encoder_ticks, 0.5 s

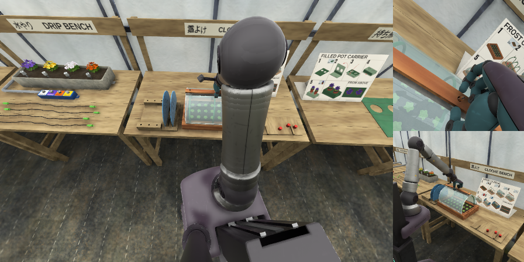R joints -5 23 -20 111 35 10 -29, 559 -89 211, 2 0 -100, 97 -25 2, 14, tips 17 26 107, 17 67 108, 6 44 66, -10 41 59, -21 40 54. Torso joints 737. Base. Camera 8 139 787, 50 -11 -86, -21 -98 0
1987,2315,1820,3312,2452,2163,1720,14,17,26,107,17,67,108,6,44,66,-10,41,59,-21,40,54,737,0,0,2048

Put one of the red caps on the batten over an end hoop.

1988,2315,1820,3312,2452,2163,1720,22,16,21,107,17,73,108,6,43,74,-10,41,65,-21,39,58,737,0,0,2048
